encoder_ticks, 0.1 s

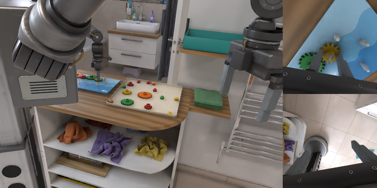R joints -30 137 33 101 -74 37 132, 476 -436 414, 0 0 -100, 0 -100 0, 110. L joints 67 92 -103 99 -54 -4 -90, 271 638 41, 0 0 -100, -10 -100 0, 37. Torso joints 793. Base. Camera 140 -755 619, 28 85 -45, 96 -28 6
1707,3608,2427,3198,1202,2471,3552,110,2805,3096,879,3171,1435,1997,1019,37,793,0,0,2048

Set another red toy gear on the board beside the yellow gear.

1707,3607,2427,3198,1201,2471,3551,110,2823,3112,908,3191,1388,1997,1025,37,793,0,0,2048
